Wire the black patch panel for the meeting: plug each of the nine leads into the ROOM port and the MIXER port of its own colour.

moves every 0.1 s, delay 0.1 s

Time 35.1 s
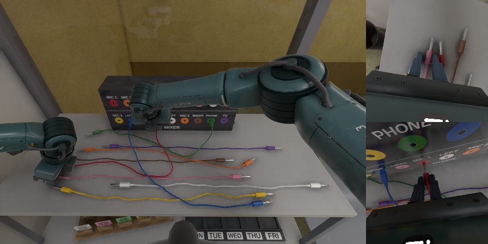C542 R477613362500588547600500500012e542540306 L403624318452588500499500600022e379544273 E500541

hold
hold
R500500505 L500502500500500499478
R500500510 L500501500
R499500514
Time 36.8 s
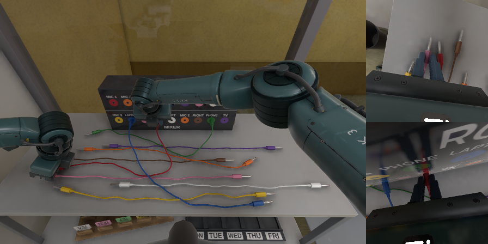C542 R477613367500588547600500500012e540542306 L403621318452588500499500600012e378543272 E500541

L500500500
R500499499
hold
L501500501500501500500
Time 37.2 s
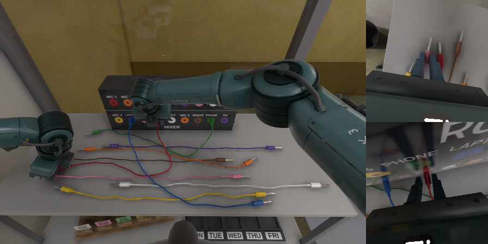C542 R477613367500588548600500500022e540542306 L403621318452588500499500600012e378543272 E500541

R500497498 L503496502500503501500
R500493496 L507491504500506501500
R503488492500501500500 L514484508500511500500
R507485487500503500500 L520479512500515500500
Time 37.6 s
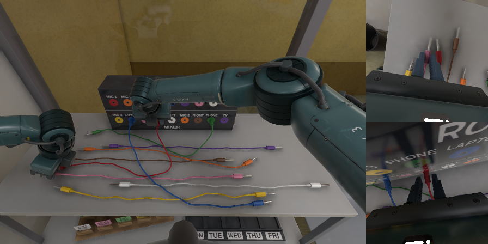C542 R477610365500588548600500499022e542540306 L406617320452588504509500600012e379541273 E500541

R513483482500507500500 L524479514500517500500
R520485478499510500500 L527483515500518500500
R528488478499512500500e521479500 L530487516500519500500
R534492479500514500500 L532490518500518500500
